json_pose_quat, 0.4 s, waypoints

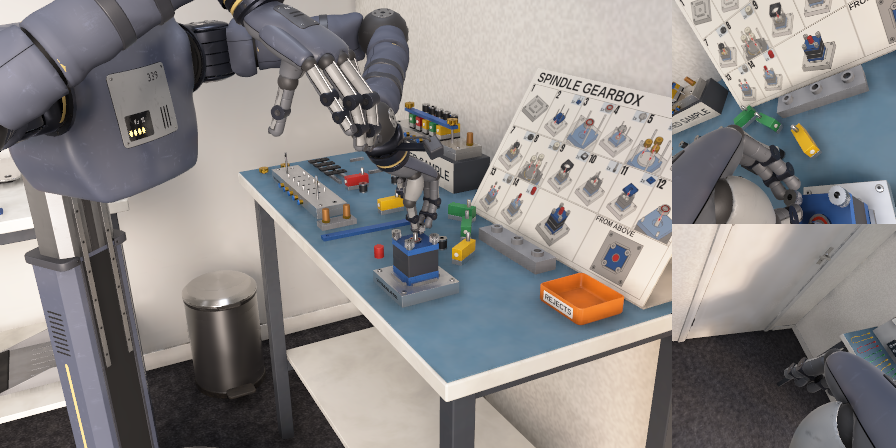R 560 -183 383, 0 0 -100, 100 0 0, 96, tips 15 -12 123, 21 106 124, 4 106 125, -13 107 122, -28 104 102. L 496 227 111, -1 0 -100, -21 -98 0, 10, tips 14 -34 124, 24 -59 126, 6 -58 125, -10 -43 56, -22 -41 51. Base. Camera 939 -806 575, -47 80 -38, 87 49 -5
{"right": {"position": [0.560, -0.183, 0.383], "rotation": [0.001, -0.707, -0.707, 0.000], "gripper": 0.096, "thumb": [0.015, -0.012, 0.123], "index": [0.021, 0.106, 0.124], "middle": [0.004, 0.106, 0.125], "ring": [-0.013, 0.107, 0.122], "little": [-0.028, 0.104, 0.102]}, "left": {"position": [0.496, 0.227, 0.111], "rotation": [0.002, -0.994, 0.106, 0.005], "gripper": 0.010, "thumb": [0.014, -0.034, 0.124], "index": [0.024, -0.059, 0.126], "middle": [0.006, -0.058, 0.125], "ring": [-0.010, -0.043, 0.056], "little": [-0.022, -0.041, 0.051]}, "base": [0.000, 0.000, 0.000]}

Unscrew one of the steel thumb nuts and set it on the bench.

{"right": {"position": [0.559, -0.183, 0.383]}, "left": {"position": [0.496, 0.227, 0.114], "rotation": [-0.001, -0.898, 0.441, 0.004], "gripper": 0.015, "thumb": [0.014, -0.031, 0.124], "index": [0.024, -0.062, 0.126], "middle": [0.006, -0.061, 0.125], "ring": [-0.011, -0.042, 0.056], "little": [-0.021, -0.041, 0.051]}}
